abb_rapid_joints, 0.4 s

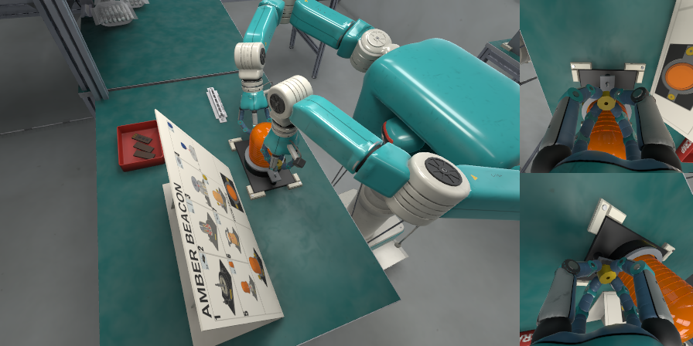R joints 85 81 -74 113 -69 65 159, 455 -250 808, 4 38 -92, 38 85 37, 23, tips 0 -18 122, 17 0 122, 0 18 123, -17 0 121. L joints 111 11 -75 63 -78 92 115, 469 -86 847, -1 1 -100, 76 65 0, 19, tips 0 16 122, 17 0 122, 0 -16 123, -16 0 123. Torso joints 253. Camera 733 271 1398, -30 -51 -81, -90 42 7
T_ROB_R: MoveAbsJ [85.4,81.4,-74.1,113.4,-68.5,64.8,159.5], vmax, fine, tool0;
T_ROB_R: g_MoveTo 22.7;
T_ROB_R: Set_thumb [0.0,-17.9,122.0];
T_ROB_R: Set_index [16.8,0.0,122.3];
T_ROB_R: Set_middle [0.0,18.2,122.7];
T_ROB_R: Set_ring [-17.0,0.0,121.0];
T_ROB_L: MoveAbsJ [111.5,11.3,-75.3,62.6,-78.4,92.0,115.2], vmax, fine, tool0;
T_ROB_L: g_MoveTo 18.7;
T_ROB_L: Set_thumb [0.0,16.2,122.5];
T_ROB_L: Set_index [16.7,0.0,122.4];
T_ROB_L: Set_middle [0.0,-15.9,123.0];
T_ROB_L: Set_ring [-16.0,0.0,122.7];
Set_torso [253.2];

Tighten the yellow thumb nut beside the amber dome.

T_ROB_R: MoveAbsJ [85.7,81.5,-75.0,113.3,-68.2,64.3,163.9], vmax, fine, tool0;
T_ROB_R: g_MoveTo 7.8;
T_ROB_R: Set_thumb [0.0,-15.9,122.0];
T_ROB_R: Set_index [12.8,2.0,120.5];
T_ROB_R: Set_middle [-1.0,10.4,119.9];
T_ROB_R: Set_ring [-12.8,2.0,120.0];
T_ROB_L: MoveAbsJ [111.4,11.1,-75.4,62.5,-78.5,91.9,115.2], vmax, fine, tool0;
T_ROB_L: g_MoveTo 3.7;
T_ROB_L: Set_thumb [0.0,9.4,119.5];
T_ROB_L: Set_index [10.6,2.0,120.0];
T_ROB_L: Set_middle [2.0,-6.9,119.0];
T_ROB_L: Set_ring [-8.9,2.0,119.9];
Set_torso [254.4];
